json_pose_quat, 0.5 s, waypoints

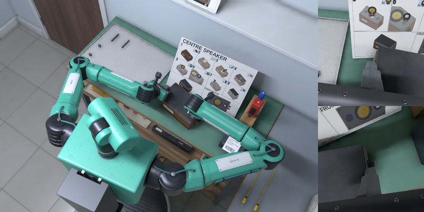R 486 -237 113, 30 -13 -95, -34 -94 3, 0. L 566 -24 114, 73 -23 -65, -32 -95 -1, 0. Base. Camera -238 -324 1506, 43 19 -88, 41 -91 1
{"right": {"position": [0.486, -0.237, 0.113], "rotation": [0.041, 0.972, -0.167, 0.160], "gripper": 0.000}, "left": {"position": [0.566, -0.024, 0.114], "rotation": [0.062, 0.895, -0.149, 0.415], "gripper": 0.000}, "base": [0.000, 0.000, 0.000]}

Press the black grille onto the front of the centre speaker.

{"right": {"position": [0.468, -0.246, 0.177], "rotation": [0.035, 0.972, -0.166, 0.162]}, "left": {"position": [0.537, 0.000, 0.183], "rotation": [0.067, 0.895, -0.151, 0.414]}}
